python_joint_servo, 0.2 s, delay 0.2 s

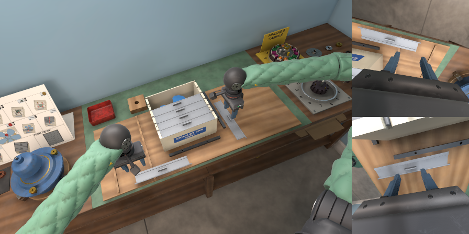R joints -20 100 22 127 -82 86 -22, 553 -484 74, 0 0 -100, 88 -47 0, 54. L joints 102 29 -89 110 -78 92 -128, 672 -14 151, 0 0 -100, 49 87 0, 54. Torso joints 459. Base. Camera 290 65 879, 45 -38 -81, -75 -65 -11
right.servo_j([-0.348, 1.745, 0.385, 2.211, -1.429, 1.496, -0.382])
right.gripper.move(0.054)
left.servo_j([1.785, 0.514, -1.557, 1.920, -1.365, 1.612, -2.241])
left.gripper.move(0.054)
torso.move(0.459)
base.move(0.000, 0.000, 0.000)

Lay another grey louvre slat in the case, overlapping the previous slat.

right.servo_j([-0.399, 1.745, 0.348, 2.219, -1.486, 1.426, -0.373])
